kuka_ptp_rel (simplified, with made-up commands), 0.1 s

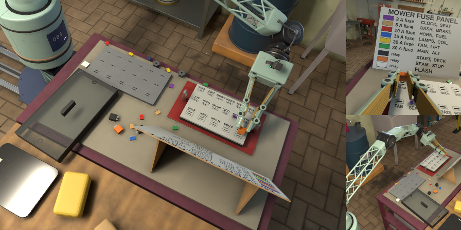R joints -7 70 44 -64 86 -66, 1098 -169 951, 0 -90 -43, -100 -1 0, 21. Torso joints 26. Base. Camera 1022 -716 1800, -16 47 -87, 89 44 8

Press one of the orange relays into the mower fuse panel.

GRIP(11.5)
